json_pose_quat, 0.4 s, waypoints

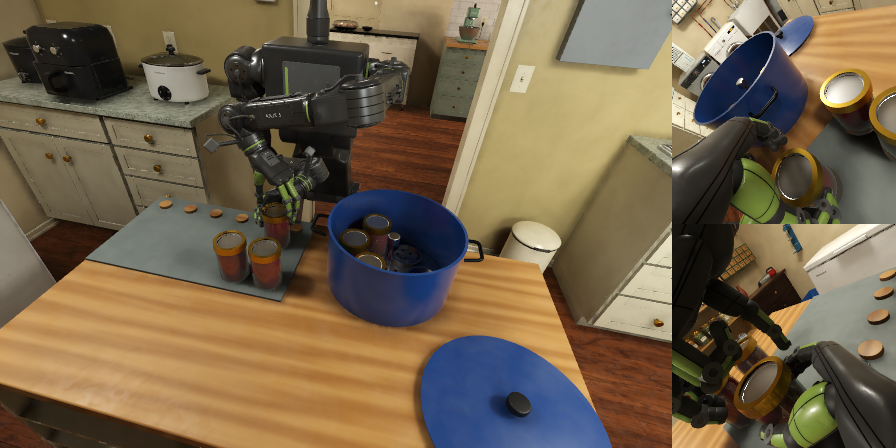R 392 -19 75, 92 23 -31, 24 -97 -1, 61, tips 16 8 125, 24 85 125, 7 85 125, -10 43 56, -22 42 51. L 398 -17 128, 0 2 -100, -35 -94 -2, 83, tips 15 2 125, 23 -96 126, 6 -95 126, -10 -40 65, -21 -39 59. Base. Camera 1049 237 596, -79 -12 -60, -18 98 5
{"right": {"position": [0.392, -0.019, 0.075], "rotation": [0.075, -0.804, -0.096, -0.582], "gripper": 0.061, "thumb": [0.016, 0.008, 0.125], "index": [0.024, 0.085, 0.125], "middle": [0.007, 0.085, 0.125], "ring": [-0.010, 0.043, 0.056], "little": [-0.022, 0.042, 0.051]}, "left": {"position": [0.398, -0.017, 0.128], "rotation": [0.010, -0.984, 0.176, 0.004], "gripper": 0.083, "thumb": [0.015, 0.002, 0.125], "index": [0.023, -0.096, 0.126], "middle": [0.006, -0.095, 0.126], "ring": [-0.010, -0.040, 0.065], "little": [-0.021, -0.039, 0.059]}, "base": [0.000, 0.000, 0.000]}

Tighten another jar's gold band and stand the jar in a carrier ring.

{"right": {"rotation": [0.077, -0.804, -0.097, -0.582], "gripper": 0.046, "thumb": [0.017, 0.042, 0.118], "index": [0.023, 0.070, 0.124], "middle": [0.006, 0.069, 0.122], "ring": [-0.010, 0.042, 0.057], "little": [-0.021, 0.041, 0.052]}, "left": {"position": [0.398, -0.017, 0.117], "rotation": [0.008, -0.985, 0.173, 0.002], "index": [0.024, -0.096, 0.125], "ring": [-0.010, -0.040, 0.066]}}
